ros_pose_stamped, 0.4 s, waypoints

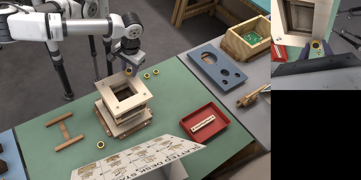R 544 48 208, 0 0 -100, -94 -35 0, 42. Base. Camera 980 -242 841, -45 34 -83, 53 84 6
pose: {position: {x: 0.5442, y: 0.0479, z: 0.2075}, orientation: {x: -0.821, y: 0.571, z: 0.002, w: 0.001}}
gripper: {position: 0.0424}
base: {forward: 0.0000, left: 0.0000, turn_left: 0.000}

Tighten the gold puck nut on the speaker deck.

pose: {position: {x: 0.5445, y: 0.0480, z: 0.2076}, orientation: {x: -0.989, y: 0.151, z: 0.003, w: 0.001}}
base: {forward: 0.0001, left: 0.0000, turn_left: 0.000}
